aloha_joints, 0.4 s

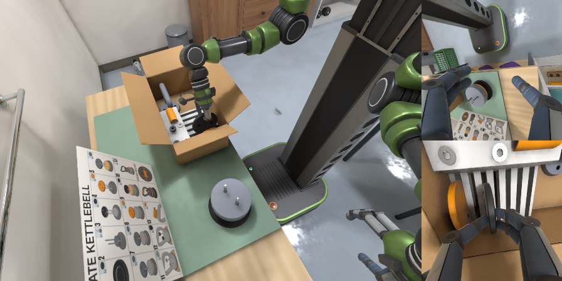R joints 1 -7 101 34 -93 92, 417 -177 160, 0 -10 -99, 0 -99 10, 5, tips 0 -11 144, 12 11 146, -12 11 146. L joints 46 -14 125 -6 -97 -157, 265 390 264, -15 -40 -90, 30 85 -43, 70, tips 0 44 145, 12 -43 147, -12 -43 147. Torso joints 780. Base. Camera 575 333 776, -18 -52 -83, -92 40 -5
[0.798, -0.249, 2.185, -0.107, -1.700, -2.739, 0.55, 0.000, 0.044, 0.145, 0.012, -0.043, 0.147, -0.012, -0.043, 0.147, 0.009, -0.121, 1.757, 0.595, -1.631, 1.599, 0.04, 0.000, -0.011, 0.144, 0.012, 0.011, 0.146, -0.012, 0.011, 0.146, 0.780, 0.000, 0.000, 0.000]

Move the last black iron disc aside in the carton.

[0.799, -0.250, 2.183, -0.107, -1.698, -2.740, 0.56, 0.000, 0.044, 0.146, 0.012, -0.043, 0.147, -0.012, -0.043, 0.147, 0.238, -0.107, 1.798, 0.599, -1.758, 1.503, 0.00, 0.000, 0.018, 0.126, 0.012, -0.013, 0.133, -0.012, -0.013, 0.134, 0.781, 0.000, 0.000, 0.000]
